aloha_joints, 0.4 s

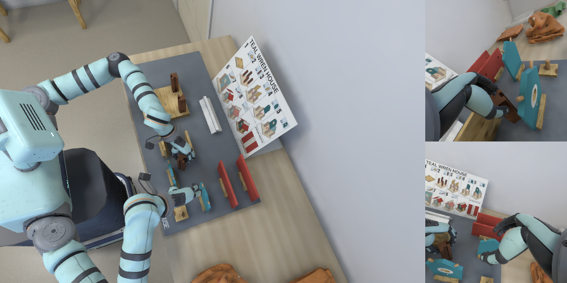R joints 90 89 -34 122 -122 98 -124, 500 -217 264, 13 43 -89, 96 -29 0, 48, tips 13 9 104, 18 70 105, 4 70 105. L joints 104 39 -66 97 -123 72 -147, 531 -84 120, -15 -21 -97, -81 58 0, 26, tips 13 -19 104, 18 -58 105, 3 -58 106. Torso joints 146. Base. Camera 463 -379 1044, 20 33 -92, 94 -34 9
[1.808, 0.689, -1.158, 1.698, -2.153, 1.259, -2.557, 0.33, 0.013, -0.019, 0.104, 0.018, -0.058, 0.105, 0.003, -0.058, 0.106, 1.570, 1.559, -0.600, 2.136, -2.138, 1.712, -2.170, 0.60, 0.013, 0.009, 0.104, 0.018, 0.070, 0.105, 0.004, 0.070, 0.105, 0.146, 0.000, 0.000, 0.000]

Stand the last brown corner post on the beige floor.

[1.808, 0.689, -1.158, 1.698, -2.153, 1.260, -2.557, 0.13, 0.014, -0.026, 0.104, 0.018, -0.053, 0.105, 0.003, -0.056, 0.105, 1.570, 1.559, -0.600, 2.136, -2.137, 1.712, -2.170, 0.60, 0.013, 0.009, 0.105, 0.018, 0.070, 0.105, 0.004, 0.070, 0.105, 0.146, 0.000, 0.000, 0.000]
